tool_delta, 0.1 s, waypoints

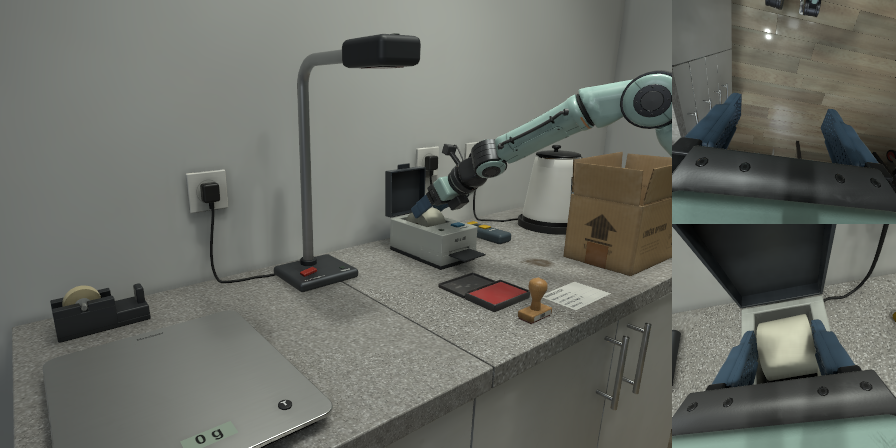R 224 289 1131, -43 64 63, 82 0 57, 62. L 519 101 373, 0 100 0, 56 0 -83, 94. Camera 403, 0 28 96, 100 1 0

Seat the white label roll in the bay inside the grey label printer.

R494500505500501500514 L500500500
